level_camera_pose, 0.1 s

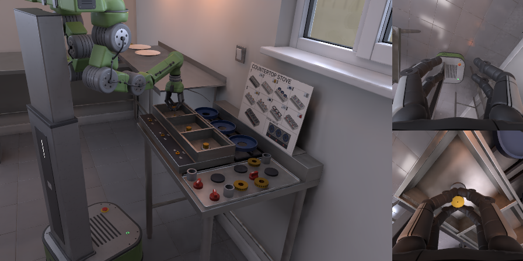R -84 624 1579, 0 100 0, 96 0 -27, 0, tips 19 -5 147, 18 7 147, -18 6 146, -18 -6 146. L -753 608 1735, 0 100 0, 69 0 73, 60, tips 18 38 147, 18 -38 146, -18 -38 146, -18 38 146. Base. Camera 728, 2 43 90, 100 -5 0
R479656645500600500596500473000t500500500i500500500m500500500r500500500 L312652684500600500569500573060t500500500i500500500m500500500r500500500 B500500500

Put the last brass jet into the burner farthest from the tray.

R479660645500600500596500473000t500507497i500489495m500492496r500509496 Li500499501m500499501r500501501
